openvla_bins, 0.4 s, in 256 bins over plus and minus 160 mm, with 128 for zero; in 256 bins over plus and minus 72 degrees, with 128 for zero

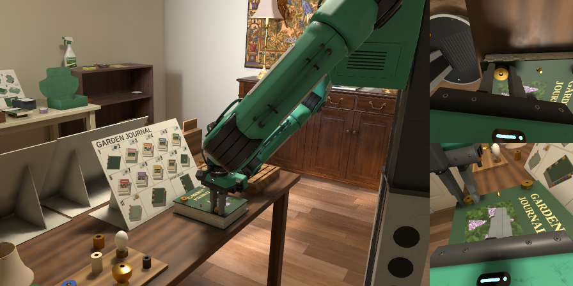R 0 182 1312, -63 49 -61, -76 -20 62, 0. L 9 211 1217, -2 96 28, -70 -21 68, 24. Base. Camera 612, 3 -96 -29

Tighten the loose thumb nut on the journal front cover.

128 128 128 128 128 128 0 128 128 128 127 209 152 37 128 128 128
